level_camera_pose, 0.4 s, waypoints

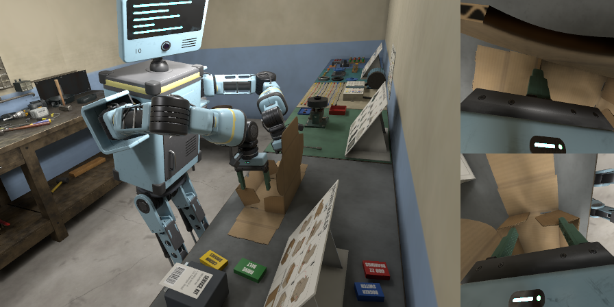R 38 565 921, 11 99 -5, -91 12 40, 84. L 199 581 1102, 33 94 -13, -40 1 -91, 0. Base. Camera 1548, -4 42 91, 100 9 0
R509641480511599495409512540084 L550645526533594487460501409000 B500500500

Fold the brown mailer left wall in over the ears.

R516646477504600498408504539081 L550646526532594487459501409000
